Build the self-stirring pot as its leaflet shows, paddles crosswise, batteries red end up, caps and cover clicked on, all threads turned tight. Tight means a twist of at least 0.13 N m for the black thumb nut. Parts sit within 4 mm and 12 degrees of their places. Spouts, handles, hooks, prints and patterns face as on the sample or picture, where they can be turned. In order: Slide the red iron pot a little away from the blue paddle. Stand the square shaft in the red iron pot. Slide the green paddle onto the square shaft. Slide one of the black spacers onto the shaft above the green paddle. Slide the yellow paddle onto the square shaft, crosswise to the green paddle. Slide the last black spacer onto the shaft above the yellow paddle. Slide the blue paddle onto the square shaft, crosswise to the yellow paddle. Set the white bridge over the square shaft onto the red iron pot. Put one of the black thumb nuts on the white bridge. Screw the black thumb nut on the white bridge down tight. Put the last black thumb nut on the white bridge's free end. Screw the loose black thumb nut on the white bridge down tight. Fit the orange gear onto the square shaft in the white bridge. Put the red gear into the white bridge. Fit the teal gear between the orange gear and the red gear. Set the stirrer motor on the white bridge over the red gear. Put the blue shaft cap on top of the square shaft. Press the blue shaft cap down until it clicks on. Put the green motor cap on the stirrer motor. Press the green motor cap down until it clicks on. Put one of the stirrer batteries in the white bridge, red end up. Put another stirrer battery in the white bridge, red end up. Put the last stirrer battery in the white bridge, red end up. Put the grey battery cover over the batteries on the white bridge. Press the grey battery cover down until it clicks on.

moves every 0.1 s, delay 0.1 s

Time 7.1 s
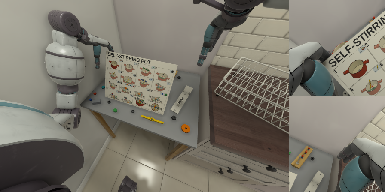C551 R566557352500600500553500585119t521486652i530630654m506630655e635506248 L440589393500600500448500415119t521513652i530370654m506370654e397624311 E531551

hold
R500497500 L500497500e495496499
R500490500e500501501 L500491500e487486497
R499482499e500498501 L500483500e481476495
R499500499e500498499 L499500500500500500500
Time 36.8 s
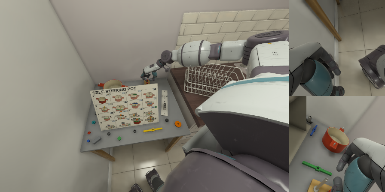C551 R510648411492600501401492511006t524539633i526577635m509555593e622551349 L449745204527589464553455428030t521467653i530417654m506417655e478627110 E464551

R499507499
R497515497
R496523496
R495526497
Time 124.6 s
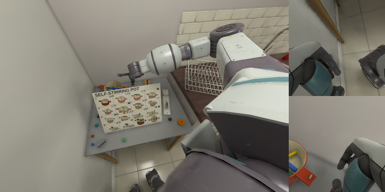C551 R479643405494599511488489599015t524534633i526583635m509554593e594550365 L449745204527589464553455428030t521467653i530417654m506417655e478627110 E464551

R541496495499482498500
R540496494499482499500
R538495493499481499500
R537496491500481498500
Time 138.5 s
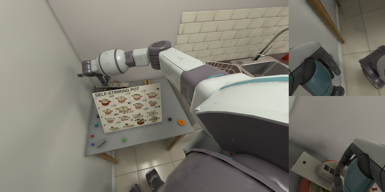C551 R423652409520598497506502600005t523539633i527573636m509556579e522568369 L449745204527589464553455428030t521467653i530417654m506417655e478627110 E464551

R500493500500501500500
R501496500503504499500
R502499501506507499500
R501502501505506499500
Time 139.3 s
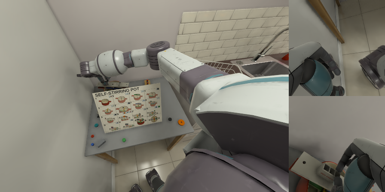C551 R424651409521598501513496599005t523539633i527573636m509556579e520568369 L449745204527589464553455428030t521467653i530417654m506417655e478627110 E464551

R500504500
R500505499
R500499500 L500500500
R500499500
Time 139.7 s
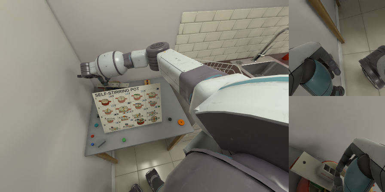C551 R423653410521598502513496599005t523539633i527573636m509556579e519569369 L449745205527589464553455428030t521467653i530417654m506417655e478627111 E464551

hold
hold
hold
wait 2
R500498500t503519491i504481488
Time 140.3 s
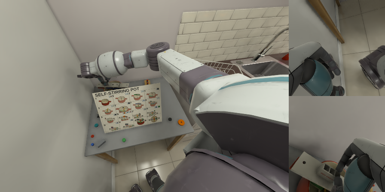C551 R423652410521598501513496599005t523539633i527573636m509556579e519569369 L449745204527589464553455428030t521467653i530417654m506417655e478627110 E464551

R500496499
R500493499
R500493500
R500495499502502500500
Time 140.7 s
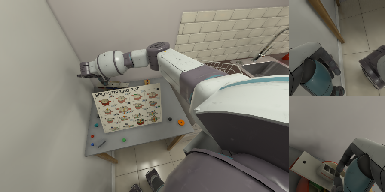C551 R423651409521598501513496599005t523539633i527573636m509556579e520569369 L449745204527589464553455428030t521467653i530417654m506417655e478627110 E464551

R499498497504505499500
R499501496504505499500
R499503498
R500505500501500499500
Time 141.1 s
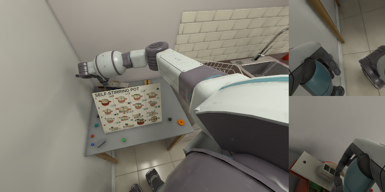C551 R423650409521598504518492598005t523539633i527573636m509556579e518569368 L449745204527589463553455428030t521467653i530417654m506417655e478627110 E464551

R500505500
R500505500
R500504500
R500505500
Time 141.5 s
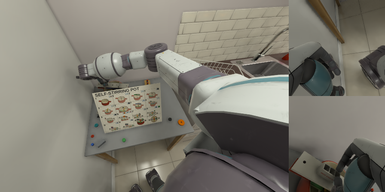C551 R423652409522597505518491598005t523539633i527573636m509556579e517570368 L449745204527589463553455428030t521467653i530417654m506417655e478627110 E464551

R501506500
R501506500
R502506500
R502506500
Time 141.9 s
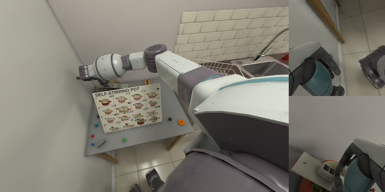C551 R423654409522597505518491598005t523539633i527573636m509556579e517571367 L449745204527589464553455428030t521467653i530417654m506417655e478627110 E464551

R500499500
R502498500
hold
hold
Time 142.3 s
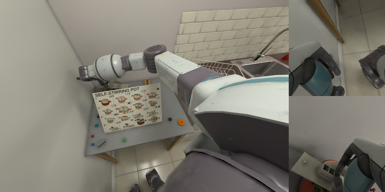C551 R423655409522597505518491598005t523539633i527573636m509556579e517572367 L449745204527589463553455428030t521467653i530417654m506417655e478627110 E464551

hold
hold
hold
R501498500
R501496500
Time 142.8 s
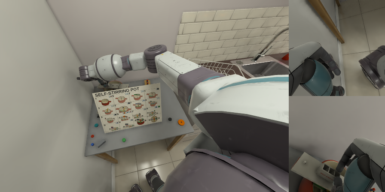C551 R423655409522597505518491598005t523539633i527573636m509556579e517572367 L449745204527589464553455428030t521467653i530417654m506417655e478627110 E464551

R501496501
R501497501500498500500
R500500501
R500502501
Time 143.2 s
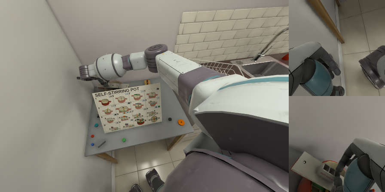C551 R423653409522597505516491598005t523539633i527573636m509556579e518571368 L449745204527589464553455428030t521467653i530417654m506417655e478627110 E464551

R500505500
R500505500
R500504500
R500504500
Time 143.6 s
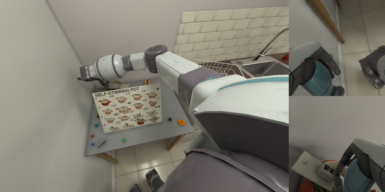C551 R423655409522597505516491598005t523539633i527573636m509556579e518572367 L449745204527589463553455428030t521467653i530417654m506417655e478627110 E464551

R500504500
R500504500
R499502500
hold
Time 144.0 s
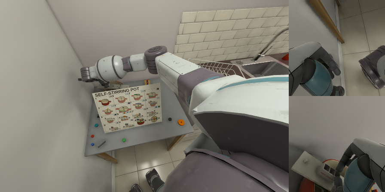C551 R423657409522597505516491598005t523539633i527573636m509556579e517573367 L449745204527589464553455428030t521467653i530417654m506417655e478627110 E464551

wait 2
Rt503514494i503486491
Rt501504499i501496498
Rt500499500i500501500
hold
Rt500498500i500501500
Ri500501500
Rt500496500i499503500
Rt501494500i499508499m500499505
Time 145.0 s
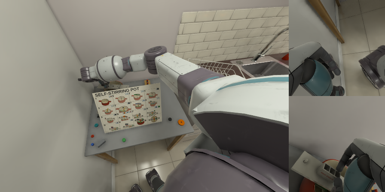C551 R423657409522597505516491598008t523537633i527575636m509556579e517573367 L449745204527589463553455428030t521467653i530417654m506417655e478627110 E464551

R500500500500500501500t501496500i499506499m500498509
R500499500t501500500i500503499m500498509
R501494500t501498500i500503500m500500507
R501487500i499504500m500501505
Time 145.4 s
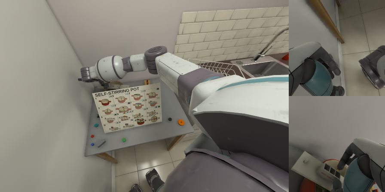C551 R423657409521598505516491598015t524533633i526582635m509554587e518573367 L449745204527589464553455428030t521467653i530417654m506417655e478627110 E464551

R506481501t500498500e507487505
R513478503i500501500
R529484506
R545496509
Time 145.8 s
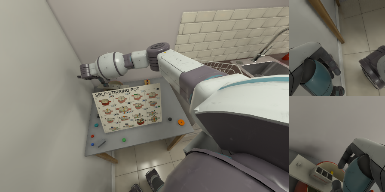C551 R426650410521598506516491598019t524531633i525586635m509555592e521569369 L449745205527589464553455428030t521467653i530417654m506417655e478627111 E464551

R555506511499500501500e554498509
R556509512499500503500e557497507
R555510511499500504500e558497503
R555511510500500504500e557499500
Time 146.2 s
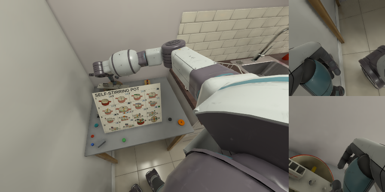C551 R446651413519598505516491598019t524531633i525585635m509555592e542567372 L449745204527589464553455428030t521467653i530417654m506417655e478627110 E464551

R555511511500500504500e557498497
R555513510499500504500e556499494
R555511511499500505500e556497491
R555511511499500505500e555496489
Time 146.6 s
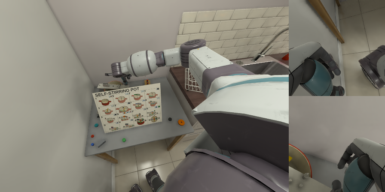C551 R469656418514599505516493598019t524531633i525585635m509555592e565567371 L449745204527589464553455428030t521467653i530417654m506417655e478627110 E464551

R556513511499500505500e554495487
R555512511499500504500e552495485
R555510511499500504500e549493484
R555511510499500504500e547493482
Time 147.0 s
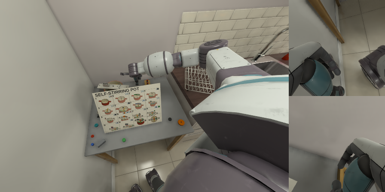C551 R491660422507600504516495599019t524531633i525585635m509555592e587565366 L449745204527589464553455428030t521467653i530417654m506417655e478627110 E464551

R555512510500499504500e544493481
R554511511500499504500e541492480
R552513510500500503500e535493482
R547512510e528494484
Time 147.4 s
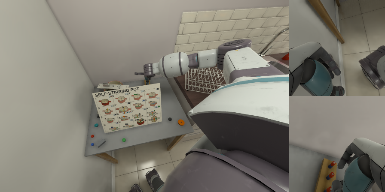C551 R513665426502600504516496599019t524531633i525585635m509555592e606562358 L449745205527589464553455428030t521467653i530417654m506417655e477627110 E464551

R534513507
R519512505
R508511501
hold
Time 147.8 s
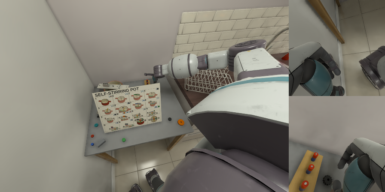C551 R528671429500600504516496599019t524531633i525585635m509555592e613561353 L449745205527589464553455428030t521467653i530417654m506417655e477627111 E464551

hold
hold
hold
hold
hold
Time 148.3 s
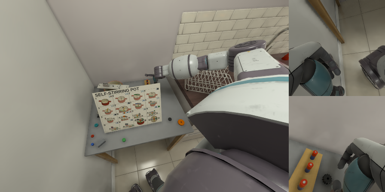C551 R529671429500600504516496599019t524531633i525585635m509555592e614561353 L449745205527589464553455428030t521467653i530417654m506417655e477627111 E464551

R499501500
hold
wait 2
R499506501
R497513501
